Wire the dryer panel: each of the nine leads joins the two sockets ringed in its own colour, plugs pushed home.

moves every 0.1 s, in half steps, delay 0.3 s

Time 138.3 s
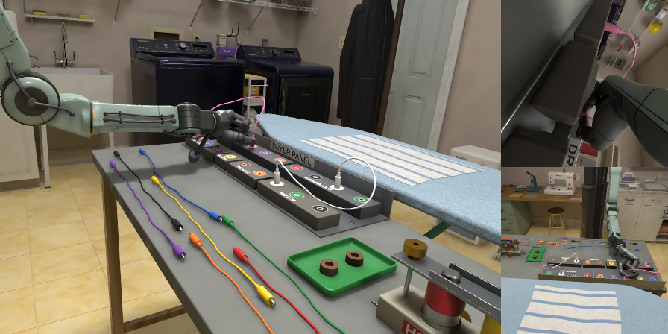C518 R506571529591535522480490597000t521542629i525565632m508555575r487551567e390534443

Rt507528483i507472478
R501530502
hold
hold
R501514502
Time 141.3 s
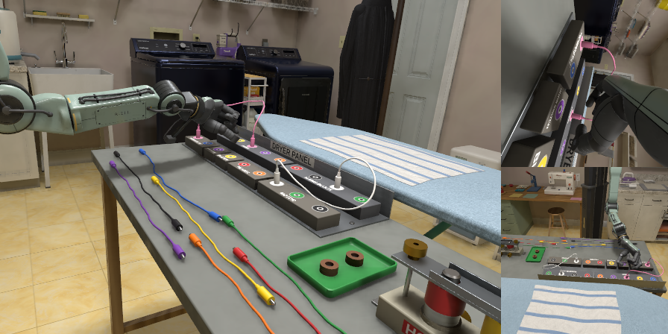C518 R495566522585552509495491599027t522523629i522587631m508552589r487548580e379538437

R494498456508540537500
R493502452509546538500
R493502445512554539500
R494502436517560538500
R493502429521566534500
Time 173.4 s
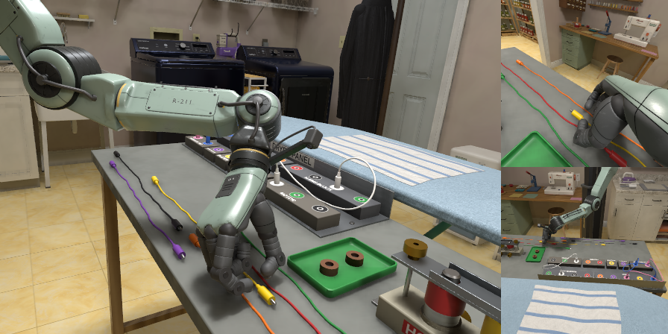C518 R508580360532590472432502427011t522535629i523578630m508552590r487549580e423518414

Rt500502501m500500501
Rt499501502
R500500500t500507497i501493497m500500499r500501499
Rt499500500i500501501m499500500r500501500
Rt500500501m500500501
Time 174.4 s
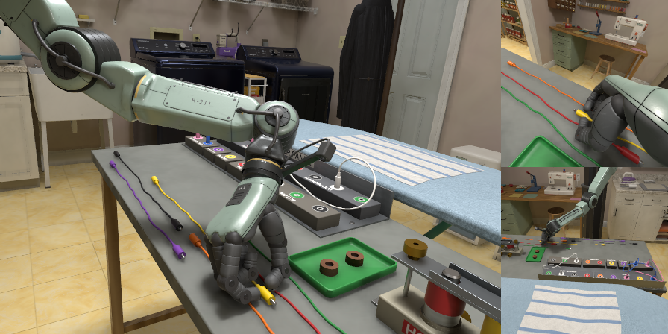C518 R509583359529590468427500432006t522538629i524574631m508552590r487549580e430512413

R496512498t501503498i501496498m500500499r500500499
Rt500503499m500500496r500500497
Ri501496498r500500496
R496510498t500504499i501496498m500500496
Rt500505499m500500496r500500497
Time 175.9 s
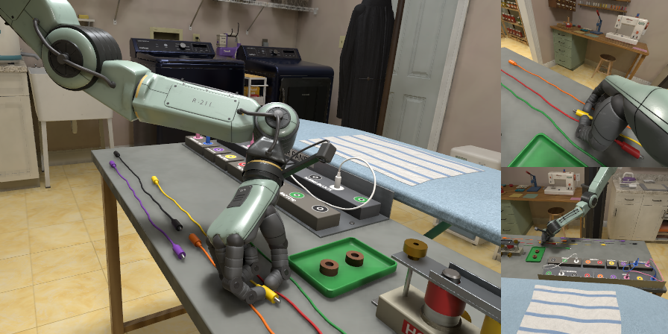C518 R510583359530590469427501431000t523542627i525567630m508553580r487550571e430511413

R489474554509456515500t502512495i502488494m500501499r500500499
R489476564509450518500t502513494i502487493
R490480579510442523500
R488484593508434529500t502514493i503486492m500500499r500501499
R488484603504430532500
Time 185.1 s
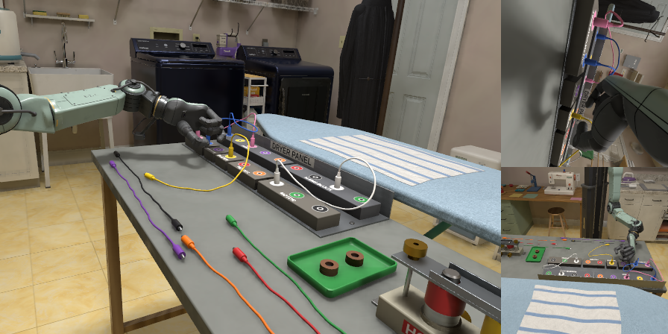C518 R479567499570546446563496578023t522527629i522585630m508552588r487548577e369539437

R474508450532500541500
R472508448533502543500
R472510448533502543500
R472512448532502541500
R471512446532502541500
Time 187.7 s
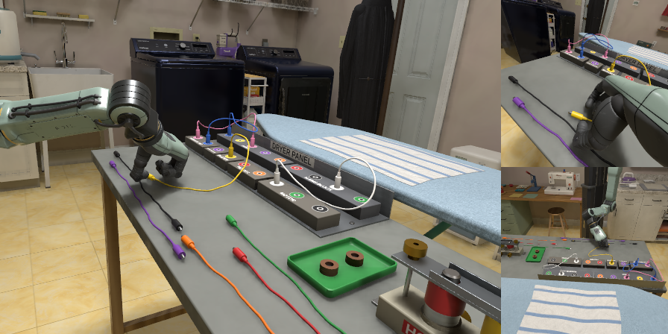C518 R445582465469591528567500574019t522530629i523582631m508552589r487548580e361540424

Rt499504500i500495500
Ri500495500
Rt499504501i500496501
R498508501t499504501i500496501
Rt499504501i500495501
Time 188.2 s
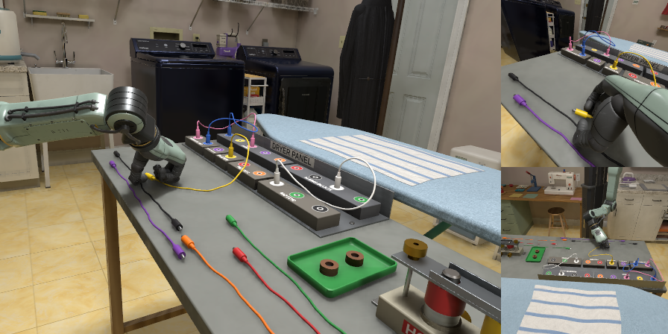C518 R444584465469591528568500574011t523533628i524574630m508552589r487548580e359540424

Rt499505500i501495500
Ri501495500
Rt499504500i501495500
Rt499499501i500499500
Rt499504499i500496498m500500499r500500499
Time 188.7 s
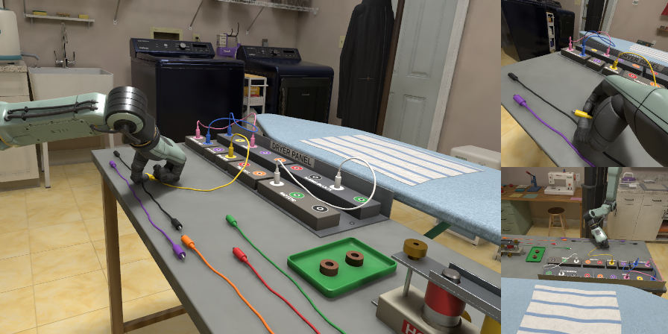C518 R444584465469591528568500574003t523537628i525567631m508552589r487548580e359540424

R498506501t500510497i502491495m500500496r500500496
R500496503503498498500t501516494i503486492
R502482506507494492500t501518492i503484490m500500496r500500496
R511456517507488482500t501516493i502485492m500500496r500500497
R519436531505482471500t500511495i502489494m500500496r500500497
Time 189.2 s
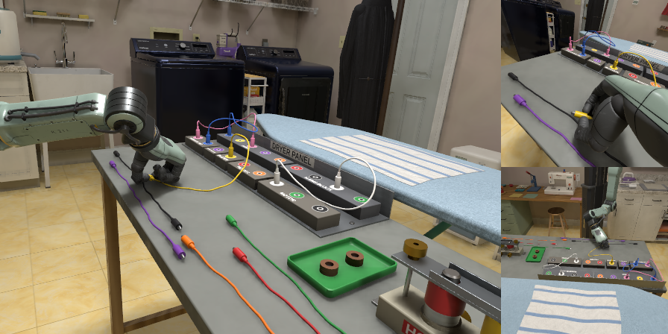C518 R444584465469591528568500574001t523539628i525565630m508552588r487548578e359540424

R534428554501476459500t500508497i501492496m500500496r500501497
R546428576499470450500t500509496i501491495m500500496r500501497
R555438591497466444500t501511495i502490494m500500496r500501497
R562452599495466441500t501513494i502488493m500500497r500501497
R565466604498466438500t502515493i503487492m500501497r500501497
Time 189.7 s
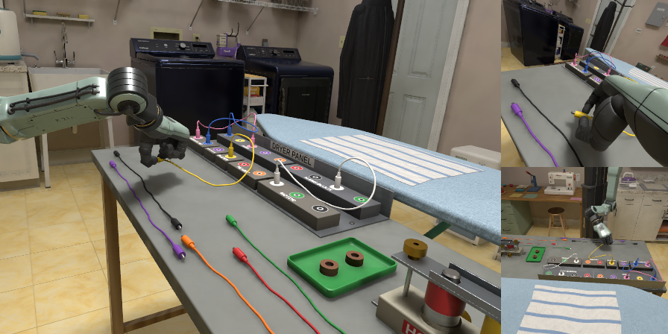C518 R449572473486595528555484582000t522540629i525564631m508552581r487549573e361540424

R565476604502466440500t502516491i501485490r500501498
R565484604506468442500t503518490i498485489m500501499r500502499
R564490602509470443500t503517491i502483488
R562496596510472447500i503483488
R559496589509474450500
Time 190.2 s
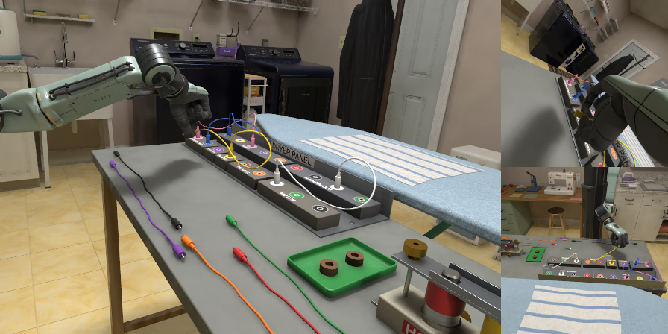C518 R468559500529592527511468594000t522540629i526564632m508553576r486551568e374539429

R554496582510474451500
R550498578510476454500
R548500572508478458500
R543506565505480461500t503518491i504482488
R536516553504482466500
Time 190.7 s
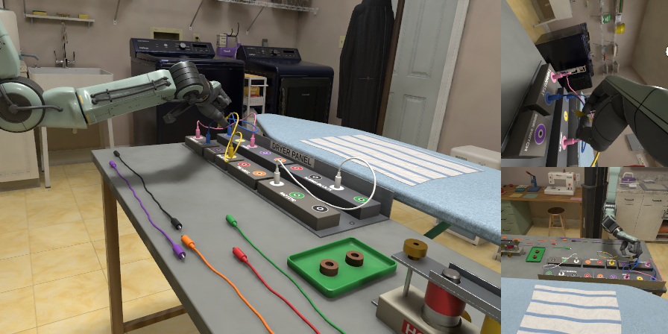C518 R486556526559567545469466589000t522541628i525565632m508554576r486552568e388536437

R525526536503488475500
R516530521502492483500
R507528509t503517492i504483489m500501499r500500499
R502520503t502513494i503486492
R500510500500500500500t501509496i502490494
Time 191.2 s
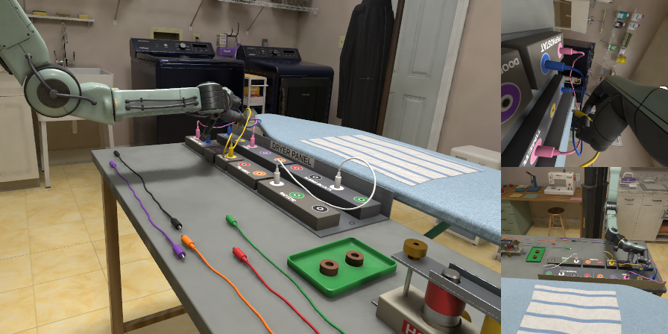C518 R497558543568543559445477580000t522541628i525565632m508554576r486552568e401529445

hold
hold
R500500500
hold
hold
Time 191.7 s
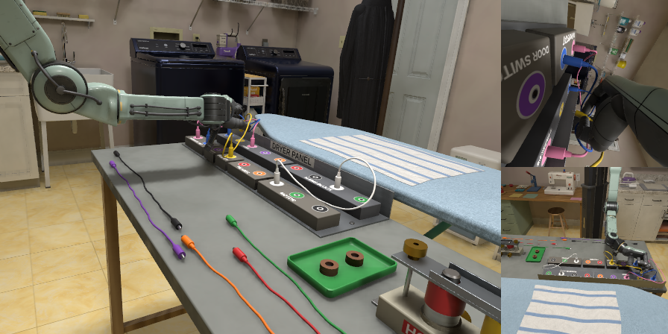C518 R497562544569540561443478579000t521540629i525565632m508555575r487552567e403528447

R496508505490500490500
R493514508480500480500
R493518508480500480500
R495516506486500485500
R498516504494500492500
R500514500
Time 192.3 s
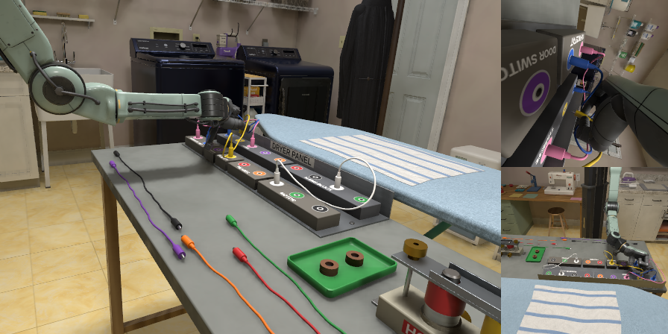C518 R497564545572539557441491580000t521540629i525565632m508555575r487552567e401528447

R500512500
R500510500
R496510498
R494510495t502511495i502488493
Rt503513495i503486492
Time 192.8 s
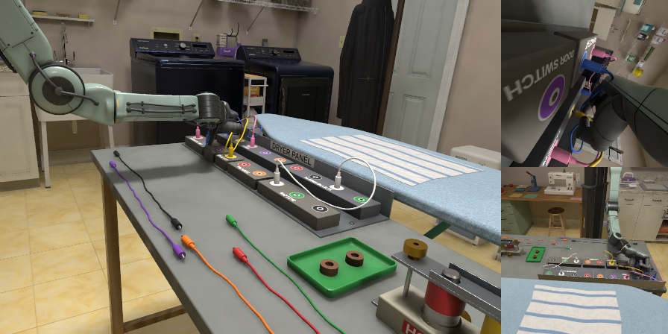C518 R497568546574538555441498581000t521540629i525565632m508555575r487552567e401529448

R496508498t503515493i503485490
Rt503517492i504483489
Rt503519491i504482487
Ri504481487
hold
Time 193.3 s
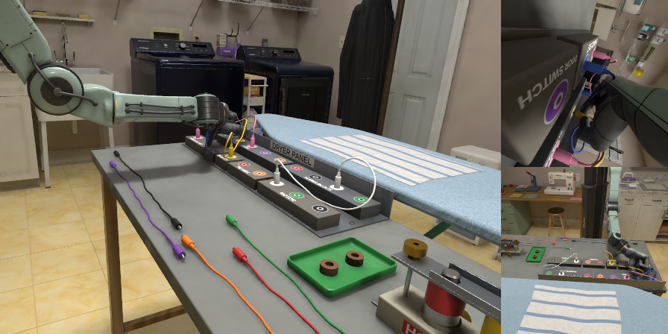C518 R496569546574538555441498581000t521541629i525565632m508555575r487552567e400529448

Rt504522489i505479485m500500501r500500501
Rt506529483i507472478
R498506497t506530482i507472477
R496508495500500500500t506530481i507471476
R496510498
R496516498
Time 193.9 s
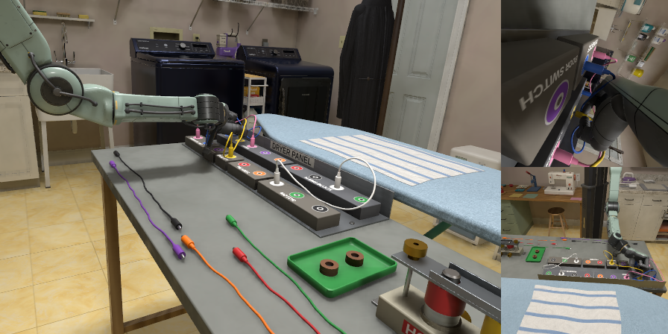C518 R496569545574538555441498581000t521541629i525565633m508554576r486552567e400529448

R496522498
R496528498
R496532498
R496532498
R496536498
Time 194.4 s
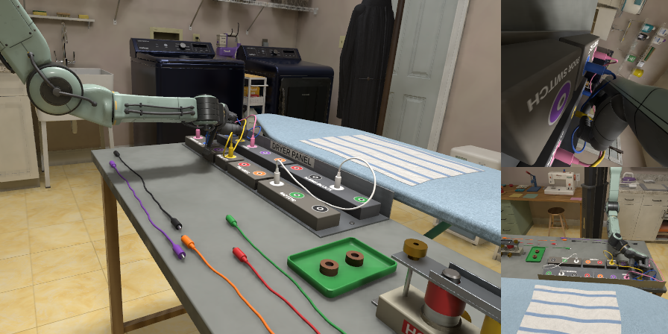C518 R496569545574538555441498581000t521542629i525565633m508555576r486552568e400529448

R496536498
hold
hold
R496520501
R496506501
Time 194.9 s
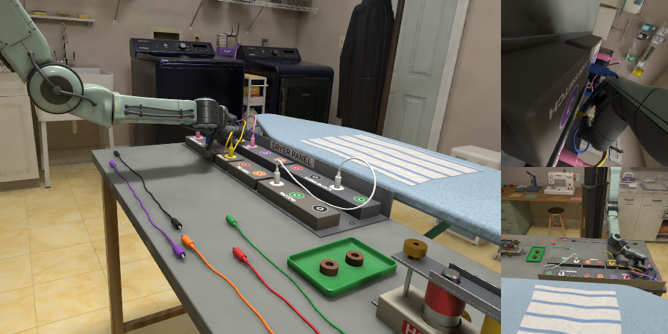C518 R496571545575537555441498581000t519542628i524566633m508555576r486552568e401528448

R497498500
R497494500
hold
hold
hold
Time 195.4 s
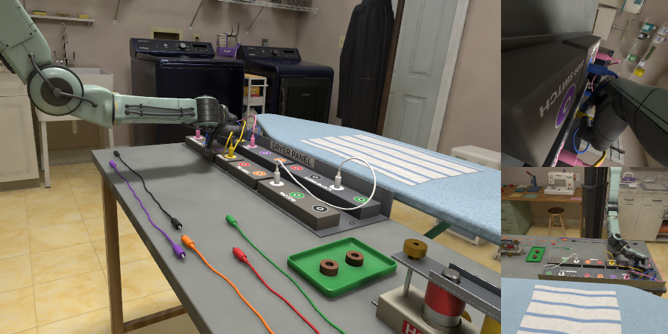C518 R496570545574539555441498581000t520542629i525565633m508555576r486552568e400529447

hold
hold
hold
hold
Rt506530481
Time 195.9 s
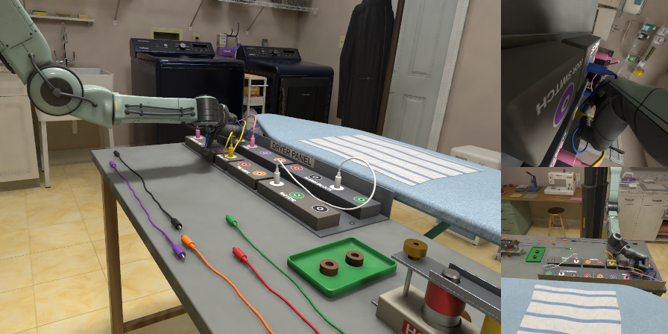C518 R496570545574538555441498581000t521542629i525565633m508555576r486552568e400529447

R496502498t506525484i506475480m500499501r500499501
R496506498t504510494i502494491m500499506r500498505
Rt502490499i498516497m500498509r500497508
R497506500t501484500i497522498m500500507r500500508
Rt501482502i497523500m500500507r500499507
R496502498i499511500m500500506
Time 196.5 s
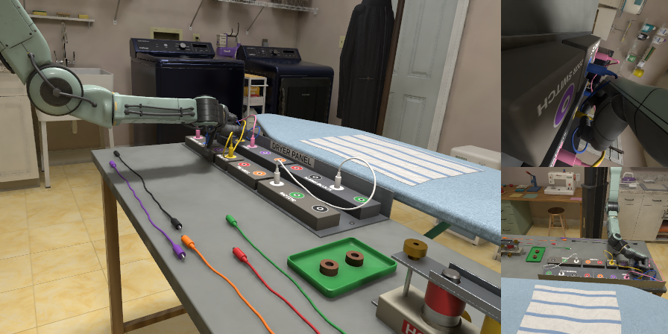C518 R496570545574538555441498581000t521542629i525566633m508554578r487551569e400529447

R489498493t500496500i500502500
R482492486t500500499r500499501
R470480475498504501500
R460470465496508505500
R461470459493512511500
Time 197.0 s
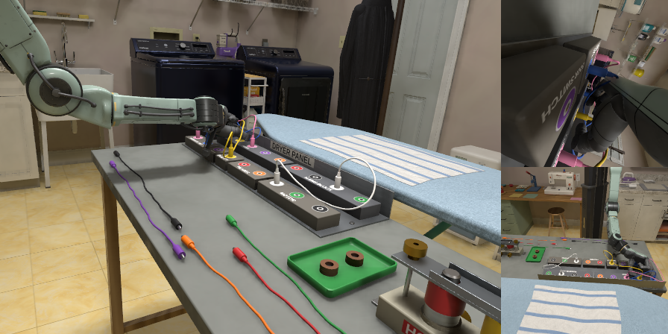C518 R495570545574539555441498581027t522524629i522589630m508553590r487549579e399530447

R472470464489518516500
R483476468487524523500
R490482470487528525500
R493484468487530525500
R492484463489534529500
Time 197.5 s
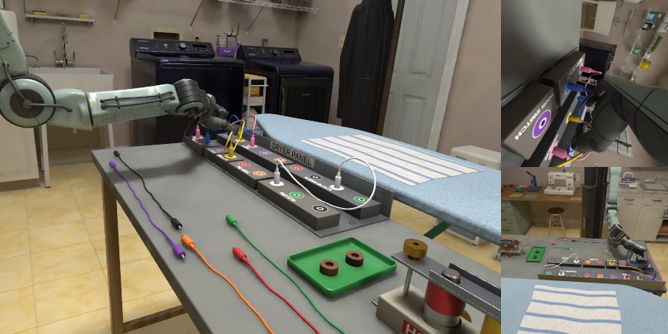C518 R487564536575548545449498586026t522525629i522588630m508553590r487548580e388535441

R492486461492538532500
R494490456493542533500
R495490451494548535500
R494490446497552535500
R491492439503558536500
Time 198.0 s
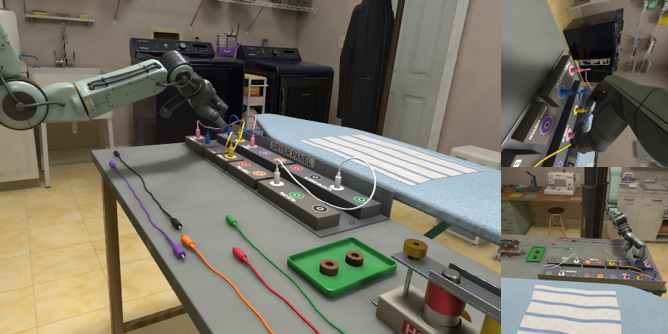C518 R484561525568571517478498598026t522525629i522588630m508553590r487548580e385536440

R492494431505566536500
R491494423510570535500
R490494422513574533500
R488496416518576529500
R487498411520580525500
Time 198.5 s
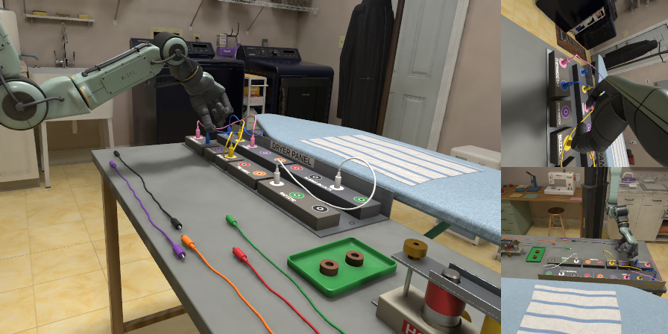C518 R480559505537592486537499593026t522525629i522588630m508553590r487548580e384536439

R485500408522582521500
R483500407525584516500
R483502407527584512500
R483504407526584508500
R483506407525584503500
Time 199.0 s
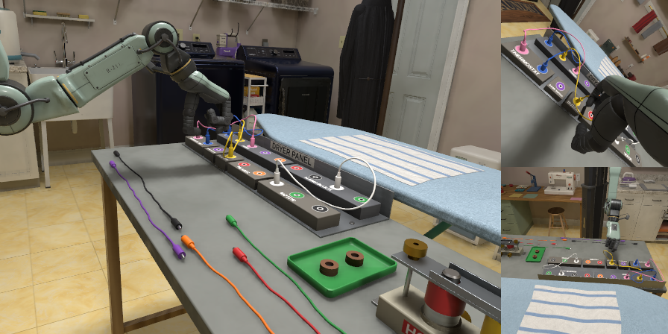C518 R476559484505599489587501550026t522525629i522588630m508553590r487548580e380538434

R481508406524584499500
R481512406522582496500
R481514406519582492500
R480516409515584491500
R480520409513584487500
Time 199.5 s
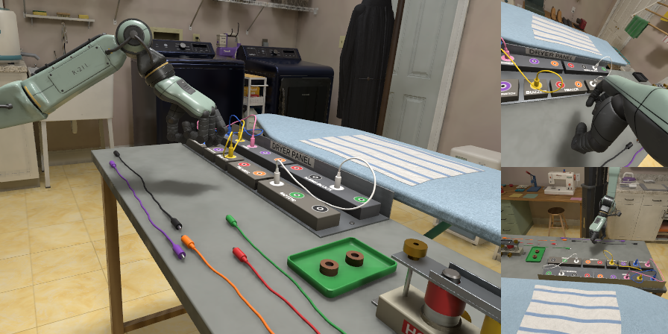C518 R471560459502599515596502472026t522525629i522588630m508553590r487548580e367540427

R480526409510582487500
R480530409507582487500
R483534412504580489500
R485538418503576490500
R486538430501566494500
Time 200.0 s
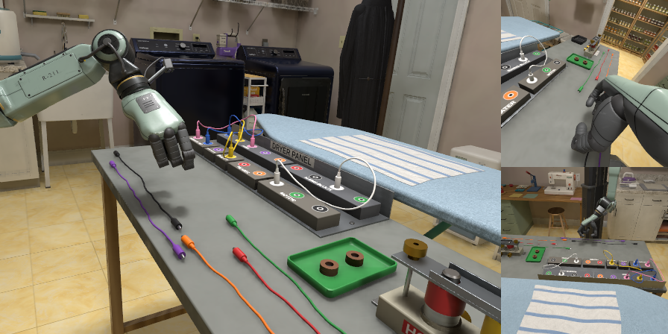C518 R466564434528594520549504413026t522525629i522588630m508553590r487548580e355540422

R490534445500552497500
R494528459499536498500
R495522474498522501500
R497512487500512500500
hold
